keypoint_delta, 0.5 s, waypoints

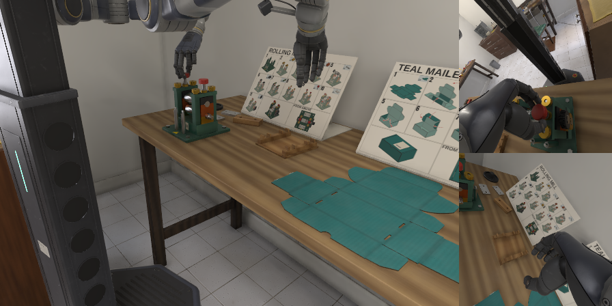R 184 165 832, 0 100 0, 27 0 96, 44, tips 15 17 124, 22 76 126, 4 76 126, -13 76 121, -27 78 109. L -157 212 1161, 0 100 0, 35 0 93, 30, tips 16 -23 124, 24 -69 126, 6 -69 126, -10 -43 56, -22 -42 51. Base. Camera 411, 0 41 91, 100 0 0

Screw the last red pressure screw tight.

R499500501t500500500i500501500m500500500l500500500 L499500501446499499552499501t499502500i500495500m500496500r500502508l501502506 B500500500
